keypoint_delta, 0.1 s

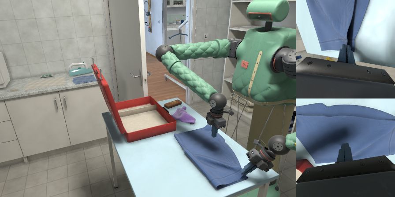R 341 696 1018, -1 100 0, 36 0 -93, 0. L 435 772 804, -59 80 9, 80 60 -9, 3. Base. Camera 808, -2 41 91, 100 4 0

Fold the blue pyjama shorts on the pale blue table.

R490506474503501501503501501 L511511497480487502489490501 B500500500
